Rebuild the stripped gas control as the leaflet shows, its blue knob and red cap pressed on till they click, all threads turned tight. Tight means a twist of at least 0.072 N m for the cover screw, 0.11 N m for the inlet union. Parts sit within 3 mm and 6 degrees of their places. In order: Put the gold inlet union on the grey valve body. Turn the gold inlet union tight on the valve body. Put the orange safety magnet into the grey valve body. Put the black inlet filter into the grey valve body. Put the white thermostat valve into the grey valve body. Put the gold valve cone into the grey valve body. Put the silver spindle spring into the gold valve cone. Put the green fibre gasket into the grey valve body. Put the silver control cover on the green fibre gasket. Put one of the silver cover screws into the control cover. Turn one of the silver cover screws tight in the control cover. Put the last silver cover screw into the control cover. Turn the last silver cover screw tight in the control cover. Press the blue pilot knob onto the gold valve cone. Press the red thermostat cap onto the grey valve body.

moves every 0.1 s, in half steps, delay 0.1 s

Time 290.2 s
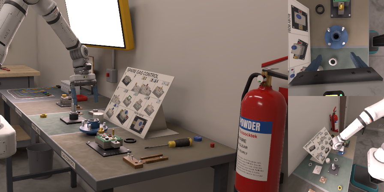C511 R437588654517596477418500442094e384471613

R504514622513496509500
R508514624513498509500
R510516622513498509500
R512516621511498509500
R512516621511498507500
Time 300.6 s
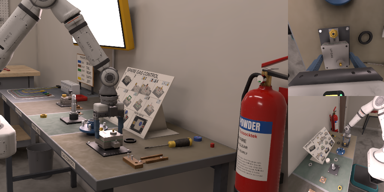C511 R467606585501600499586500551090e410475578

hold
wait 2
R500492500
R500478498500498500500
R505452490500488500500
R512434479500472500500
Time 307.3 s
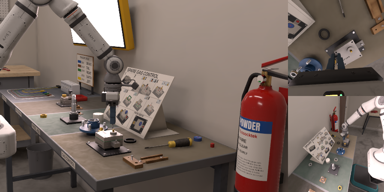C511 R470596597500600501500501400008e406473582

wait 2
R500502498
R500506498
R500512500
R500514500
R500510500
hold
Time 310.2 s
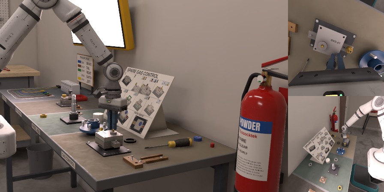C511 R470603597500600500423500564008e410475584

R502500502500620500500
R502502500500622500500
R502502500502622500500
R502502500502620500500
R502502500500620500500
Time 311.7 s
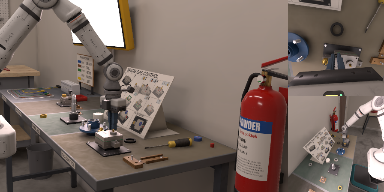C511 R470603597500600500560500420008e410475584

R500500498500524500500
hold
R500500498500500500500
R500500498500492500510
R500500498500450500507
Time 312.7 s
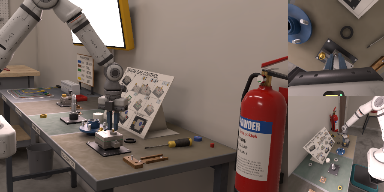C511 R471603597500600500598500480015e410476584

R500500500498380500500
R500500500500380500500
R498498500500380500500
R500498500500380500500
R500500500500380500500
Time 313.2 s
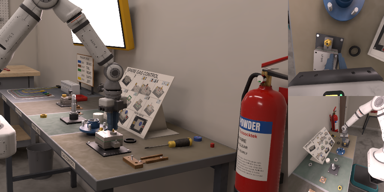C511 R470603597500600500560500580015e410476584

R500500500500382500500
R500500500500382498500
R500500500500380498500
R498500500500380500500
R500500500500380500500
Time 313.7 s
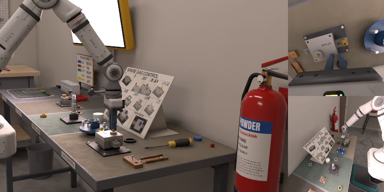C511 R470603597500600500455500589015e410476584

R500500500500380500500
R500500500498380500500
R500498500500380498500
R500498500500380498500
R500500498500380500500
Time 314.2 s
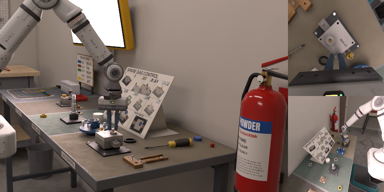C511 R471603597500600500400500497015e410476584

R500500500500380500500
R500500500500382500500
R498498500500382498485
R500500500500380498500
R500500500500396500500
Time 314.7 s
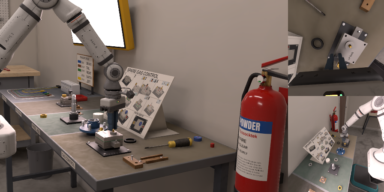C511 R470603597500600500459500409015e410476584

R500500500500480500500
R500500500500570500500
R500500500500612500500
R500500500500620500500
R500500500500620500500
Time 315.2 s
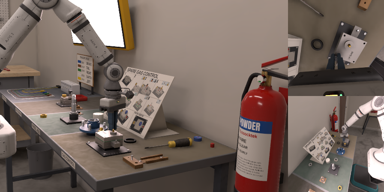C511 R470603597500600500436500423008e410476584

R500500500500618500500
R500500500500618500500
R500500502500620500500
R500500502502620500500
R502500502502620500500
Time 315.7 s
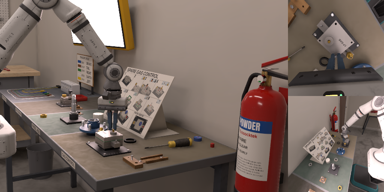C511 R470603597500600500403500524008e410476584

R502500502500620500500
R502500502500620500500
R502500500502620500500
R502500500502620500500
R502500500502620500500
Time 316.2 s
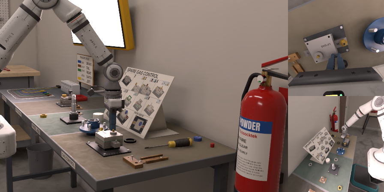C511 R470603597500600500480500598008e410476584

R502500500500620500500
R502500500500620500500
R502498500500620500500
R502498500500620500500
R502500500500620500500
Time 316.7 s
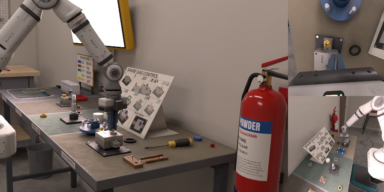C511 R470603597500600500580500560008e410476584

R502498500500620500500
R502498500500618500500
R502498500500618500500
R502498500500620500500
R500498500500620500500
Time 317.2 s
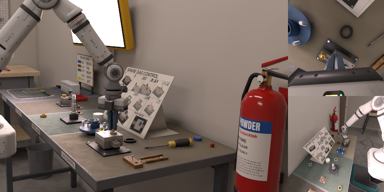C511 R470603597500600500589500454008e410476584

R500498500500612500500
R500498500500570500500
R500498500500526500500
hold
hold
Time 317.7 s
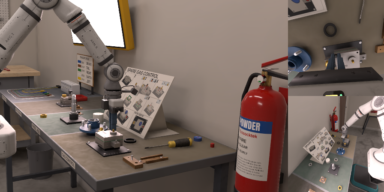C511 R470603597500600500543500410008e410476584

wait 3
R500496500
hold
hold
R500496500500450498510
R500496500500400498507
R500496500500382500500
R500498498500380500500
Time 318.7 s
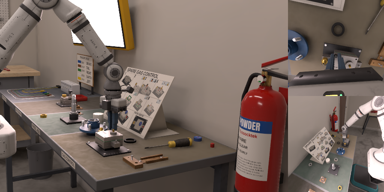C511 R471603597500600500579500439015e410476584

R500500498500380500500
R498500500500380500500
R498500500500380500500
R500500500500380500500
R500500500500380500500
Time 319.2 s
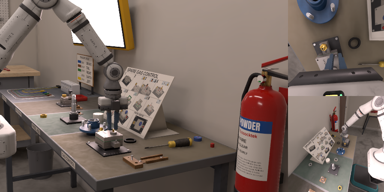C511 R470603597500600500589500546015e410475584

R500500500500380500500
R500500500500382500500
R500500500500382498500
R500500500500380498500
R498500500500380500500
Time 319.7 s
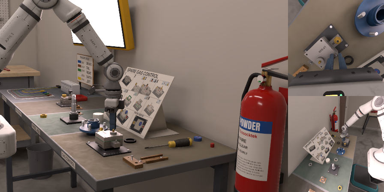C511 R471603597500600500498500600015e410475584

R498500500498380500500
R500500500498380500500
R500498500500380500500
R500498498500380500500
R500500498500380498500
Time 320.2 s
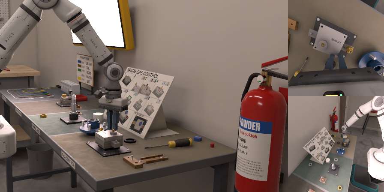C511 R470603597500600500409500541015e410476584

R500500500500380498500
R500500500500382500500
R500500500500382500500
R500500500500380500500
R500498500500380500485
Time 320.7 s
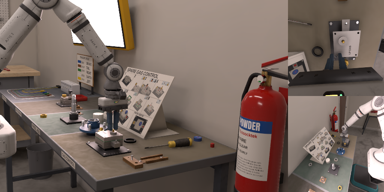C511 R470603597500600500423500436015e410476584

R500500500500380498500
R500500500500396498500
R498500500500480500500
R500498500500570500500
R500498500500612500500
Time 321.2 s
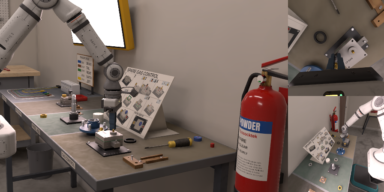C511 R470603597500600500475500403008e410476584

R500498500500620500500
R500498500500620502500
R500498502502620502500
R500498502500620500500
R500498502500618500500
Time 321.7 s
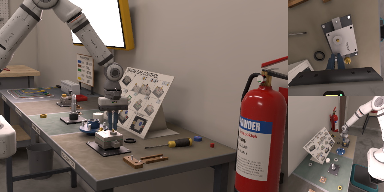C511 R470603597500600500402500481008e410476584

R500498502500618500500
R500498502502620500500
R502498502502620500500
R502498502500620500500
R502498502500620500500
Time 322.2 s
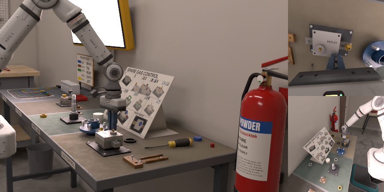C511 R470603597500600500440500580008e410475584

R502498500502620500500
R502498500502620500500
R502498500500620500500
R502498500500620500500
R502498500500620500500
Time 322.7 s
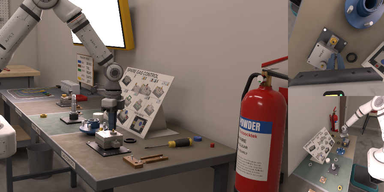C511 R470603597499600500546500589008e410476584

R502498500500620500500
R502498498500620500500
R502498498500618500500
R502498498500618500500
R500498498498620500500
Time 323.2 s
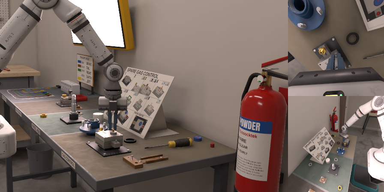C511 R470603597500600500600500498008e410476584

R500498498498620500500
R500498498500620500500
R500498498500612500500
R500498498500570500500
R500498500500526500500
